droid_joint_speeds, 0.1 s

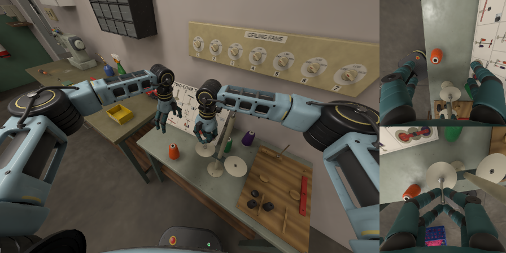R joints 92 19 -94 88 -87 89 17, 474 -31 235, -3 -2 -100, -63 -78 3, 1, tips 18 -9 131, 19 8 131, -19 6 131, -19 -5 130. L joints 94 28 -95 76 -85 88 17, 551 137 248, -1 0 -100, 86 -50 -1, 103, tips 19 60 131, 19 -59 131, -19 -59 132, -19 59 131. Torso joints 703. Base. Camera 134 8 674, 68 5 -74, 8 -100 0

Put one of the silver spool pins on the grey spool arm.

[-0.01, -0.03, 0.01, -0.14, 0.03, -0.04, 1.53, 1.00, 0.000, 0.000, 0.000, 0.000, 0.000, 0.000, 0.000, 0.000, 0.000, 0.000, 0.000, 0.000, 0.00, 0.00, 0.00, 0.00, 0.00, 0.00, 0.00, 0.08, 0.000, 0.000, 0.000, 0.000, 0.000, 0.000, 0.000, 0.000, 0.000, 0.000, 0.000, 0.000, 0.000, 0.000, 0.000, 0.00]
